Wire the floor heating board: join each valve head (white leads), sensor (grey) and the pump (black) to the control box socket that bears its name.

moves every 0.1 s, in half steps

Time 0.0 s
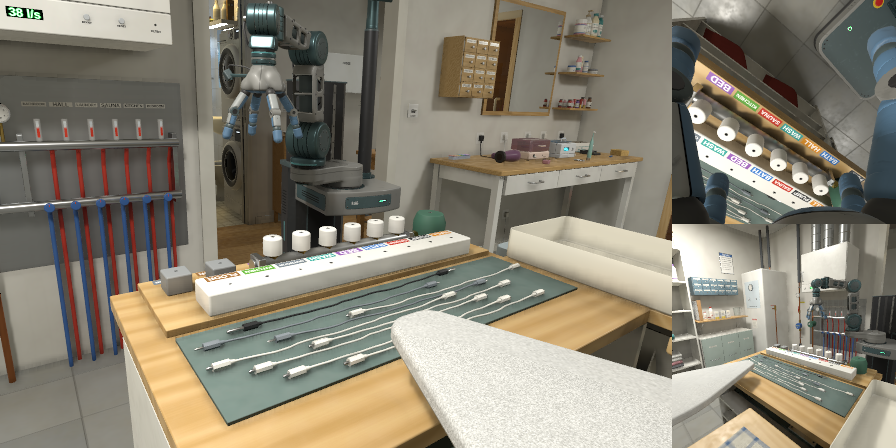C516 R457529535500600500588500548161t500407658i593500658m500593658r407500658e480473602

hold
Ri503500499r497500499
Ri511500495r489500495
Ri518500490r482500490
Ri521500487r479500487
hold
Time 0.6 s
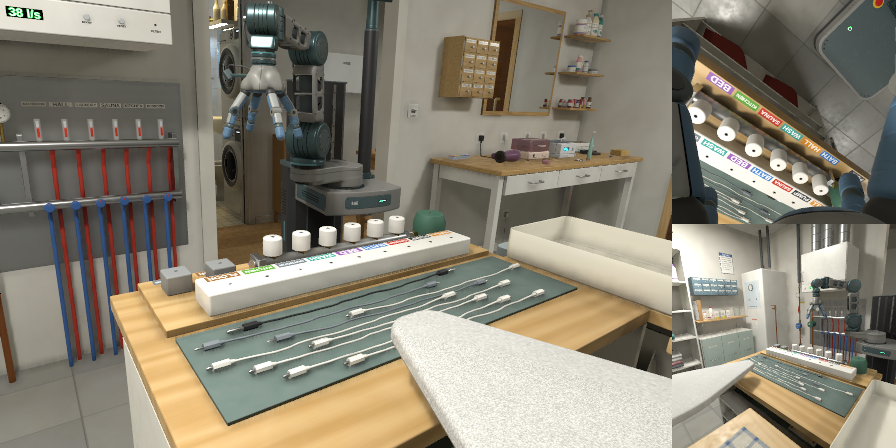C516 R457529535500600500588500548161t500407658i612500647m500593658r388500647e480473602

Ri512500491r488500491
Ri509500493r491500493
Ri507500494r493500494
Rt500501500m500499500
R522498504t500512500m500488500
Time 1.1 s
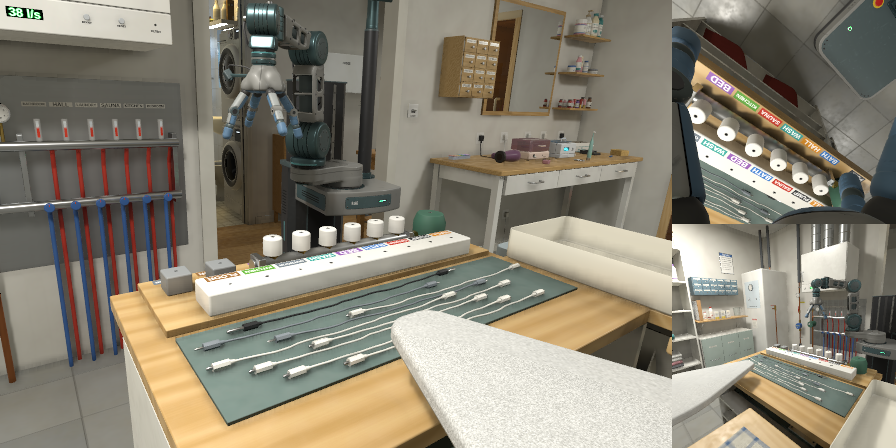C516 R458529535500600500588500547161t500408658i624500638m500592658r376500638e480473602

R555494511
R580490516t500511499m500489499e524500537
R585490520t500511499m500490499
R585492520t500512500m500489500
R584490519t500513500m500488500
